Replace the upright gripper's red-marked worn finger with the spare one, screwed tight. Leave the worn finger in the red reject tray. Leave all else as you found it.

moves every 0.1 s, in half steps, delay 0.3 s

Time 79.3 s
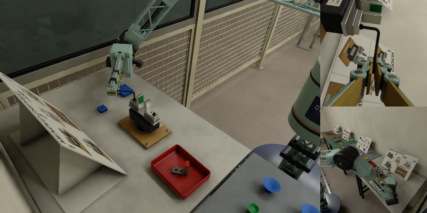C540 R464622419494500400499400500004e546534486

R501504506500510502500
R502506514500522502500
R506504521502530502500
R508504523504532502500
R510502523504532502500
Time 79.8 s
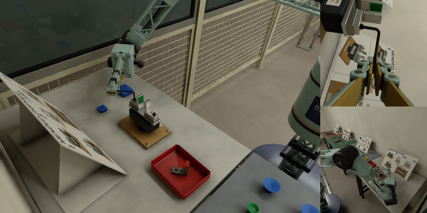C540 R464622419491500400499400500004e547533487

R512502523504530500500
R512502521506528501500
R514502520506528501500
R514502518504528500500
R516502518500530500500
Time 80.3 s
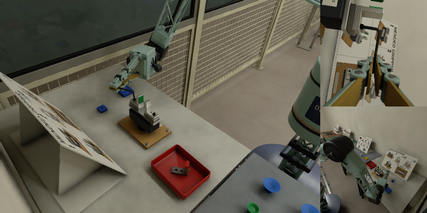C540 R466623425453498412500400502004e552517489

R518502518500532500500
R519502514502528498500
R519502510502526498500
R521502510502528498500
R521502508500530498500
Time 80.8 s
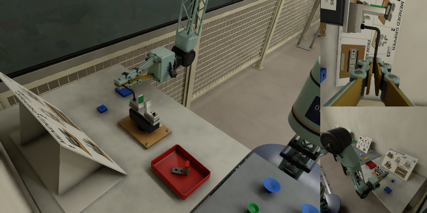C540 R471623431426499433501400501004e555508484

R521502506500530498500
R522502504502530500500
R524502505502528500500
R516502502500514498500
R508502499500502498500
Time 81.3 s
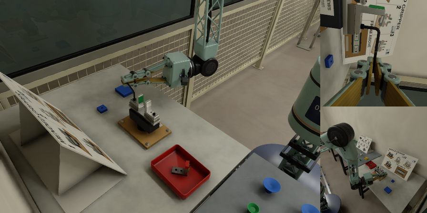C540 R476623434408500462500400500004e554505469

hold
hold
R508502501500506500500
R512502499500512500500
R516502500500518500500
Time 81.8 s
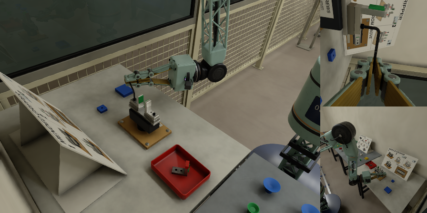C540 R478623435404500472500400500004e553504458

R518502498500520498500
R520502498500520498500
R521502496500518498500
R514502498500510500500
R508502497
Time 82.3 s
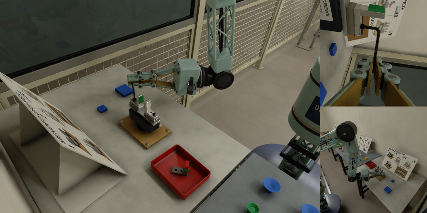C540 R481623435401500488500400500004e553505446

hold
R506502499500498498500
hold
hold
R494502497500488500500
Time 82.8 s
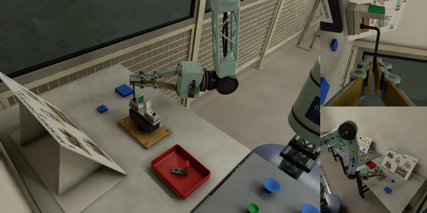C540 R483623435400500496500400500004e554506437

R486500499500480500500
R488500501500484500500
R496496500
R500488500
R500482502
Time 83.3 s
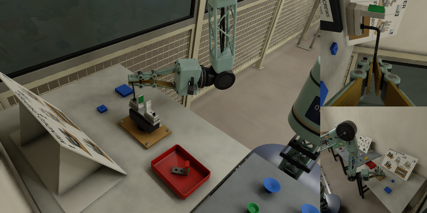C540 R481623435401501486499400500004e554505444

R497480514505502492500
R495484526518502486500
R497490526546500483500
R498496520571496479500
R498498516581492479500
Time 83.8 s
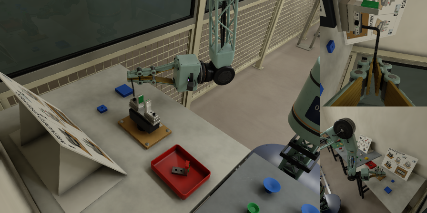C540 R480619437401503487497400496004e556500447

R500498516583488479500
R498502516581484479500
R499502514579482478500
R499502514579478478500
R499504512577474478500
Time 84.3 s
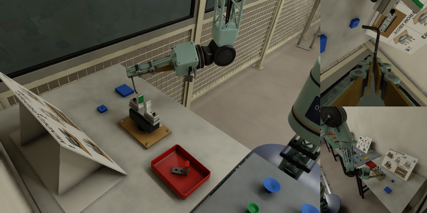C540 R480619442404525490488426434004e567481451

R499506514575470478500
R499506512571468479500
R499506512569466479500
R499508512567464479500
R499508512565462479500
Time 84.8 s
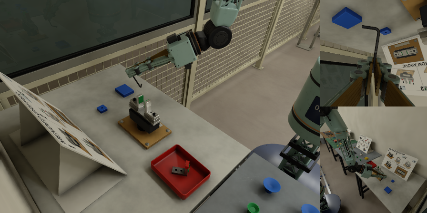C540 R479620446412546493503490401004e578467452

R499510510563458479500
R499510510561456478500
R499510510559454478500
R499512508553452478500
R499514508549454477500
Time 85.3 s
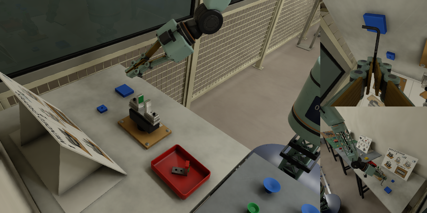C540 R479622449422562496537540416004e585459452

R499516510539460476500
R499516510529468473500
R499518510515482471500
R499520508505496472500
R499522508503502472500
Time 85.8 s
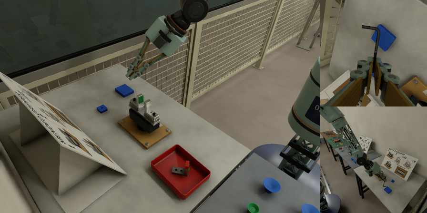C540 R478627451440580499576557469004e588456453

R499522508503498472500
R499518510505490472500
R499520508509478473500
R499522506513458473500
R499520506515444475500
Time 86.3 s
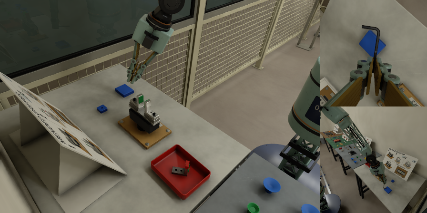C540 R478632454463593501590536477004e584460453

R502520504513436475500
R500520502511432477500
R500524502509430477500
R500526502504430480500
R500526502502440484500
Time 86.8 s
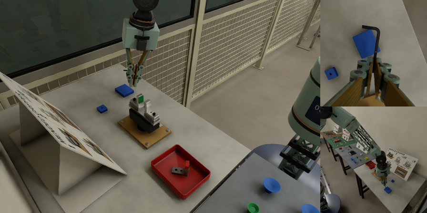C540 R478637455486599500596513526004e575469454

R500514502501468492500
hold
hold
hold
R502524498498500498500
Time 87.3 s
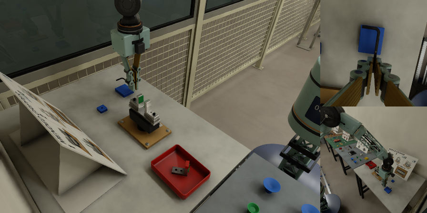C540 R478642455501600500573499568004e567480454

R504544498496500498500
R502548498496500498500
R502528500498500500514
R500512500
hold
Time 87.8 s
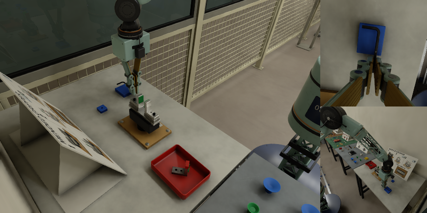C540 R479649455502600499574499568004e565483455

hold
hold
hold
R500478500
R500452500500500500540
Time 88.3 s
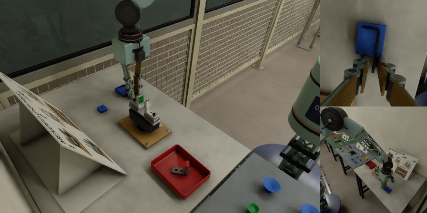C540 R479651455502600498574500568020e564486455

R502426500500500500540
R500416500500500500540
R500410500500500498540
R500408500500500498534
R500420500
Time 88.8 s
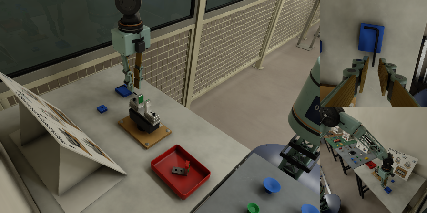C540 R479640455501600498574500568029e568480455

R500436500
R498468500
R500490500
hold
hold
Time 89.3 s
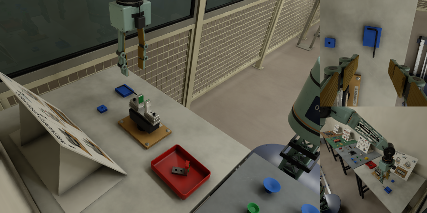C540 R479619455501600498574500568070e576469455

hold
hold
hold
hold
hold
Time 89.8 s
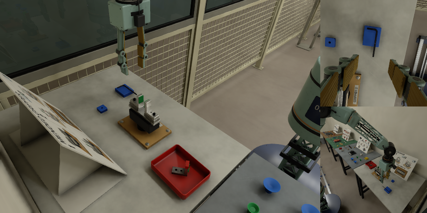C540 R479618455502600498574500568070e576468455

hold
hold
hold
hold
hold
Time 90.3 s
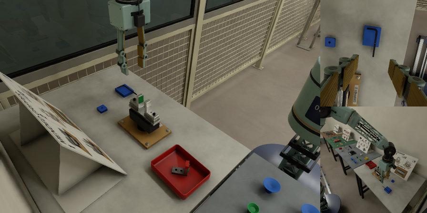C540 R479618455502600498574500568070e576469455

done
